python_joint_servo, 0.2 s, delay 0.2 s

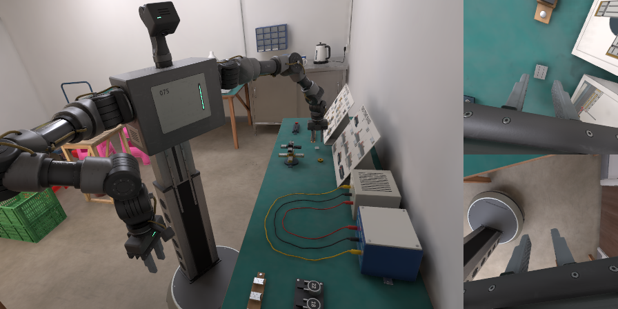R joints 97 51 -115 124 -71 -7 -54, 414 -332 217, 0 0 -100, 56 -83 0, 33. L joints 73 87 -148 62 -17 27 33, 152 802 62, 0 0 -100, 79 62 0, 37. Torso joints 876. Base. Camera 979 -441 780, -72 52 -46, 64 76 -13
right.servo_j([1.694, 0.891, -2.007, 2.162, -1.239, -0.123, -0.936])
right.gripper.move(0.033)
left.servo_j([1.270, 1.516, -2.579, 1.079, -0.291, 0.463, 0.582])
left.gripper.move(0.037)
torso.move(0.876)
base.move(0.000, 0.000, 0.000)

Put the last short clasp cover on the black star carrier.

right.servo_j([1.693, 0.889, -2.007, 2.160, -1.239, -0.122, -0.936])
left.servo_j([1.130, 1.451, -2.576, 1.042, -0.149, 0.468, 0.699])
